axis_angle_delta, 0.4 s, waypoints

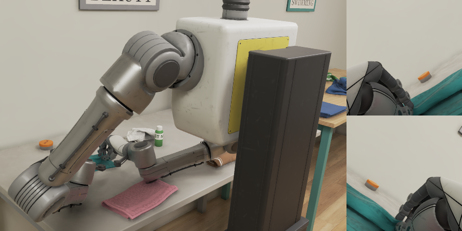R 615 -23 29, 65 0 -76, 76 -5 65, 0, tips 18 49 132, 25 64 136, 6 62 135, -11 56 132. L 629 159 29, 64 -10 -77, -77 5 -64, 0, tips 18 -48 132, 24 -57 134, 6 -61 135, -11 -55 131. Base. Camera -531 801 667, 66 -69 -31, -70 -71 7

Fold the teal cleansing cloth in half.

right position: -0.7 0.2 0.0; thumb: 0.1 1.3 -0.6; index: -0.2 -1.5 -0.5; middle: 0.0 -0.5 -0.2; ring: 0.0 0.0 0.0
left position: 0.4 0.3 -0.1; thumb: 0.1 -1.4 -0.7; index: -0.1 0.9 -0.4; middle: 0.0 0.7 -0.3; ring: 0.0 0.1 0.0
